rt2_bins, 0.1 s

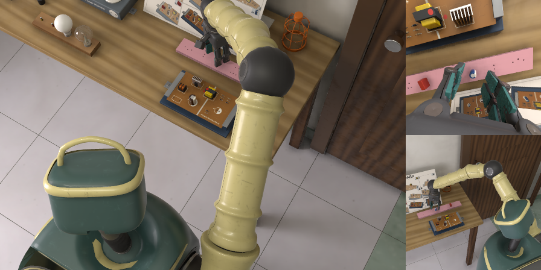R 753 185 865, -1 -1 -100, 50 86 -1, 47. Camera -65 -340 2360, 33 25 -91, 52 -85 -5

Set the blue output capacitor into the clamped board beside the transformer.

0 128 128 126 128 128 128 199
